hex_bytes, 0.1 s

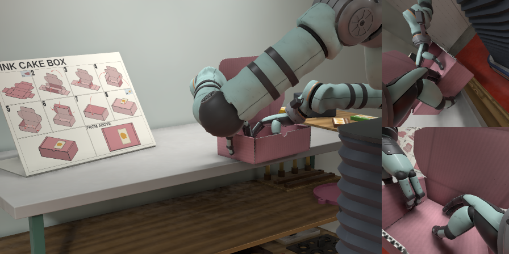R 184 369 1559, -42 86 -29, -68 -9 73, 39, tips 15 16 104, 18 69 105, 4 68 104. L 112 358 1481, -6 100 7, -76 0 -64, 33, tips 13 -23 104, 18 -68 105, 4 -68 105. Base. Camera 385, 0 20 98, 100 2 0

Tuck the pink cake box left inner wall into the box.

8008008008008008006CF8008008008008008008008008008007FF7EB800800800A278017F4800800800800800800800800800800
